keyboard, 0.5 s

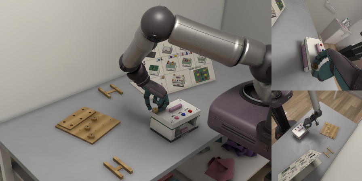R 105 780 1247, -1 100 0, 100 1 5, 25, tips 16 27 124, 24 66 125, 6 67 125, -10 42 56, -22 41 51. Base. Camera 891, 2 49 87, 100 -3 0

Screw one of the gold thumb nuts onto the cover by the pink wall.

> q60 z2 thumb 0 0 1 index -1 1 0 middle 0 1 0 ring 0 -1 6 little 0 0 5
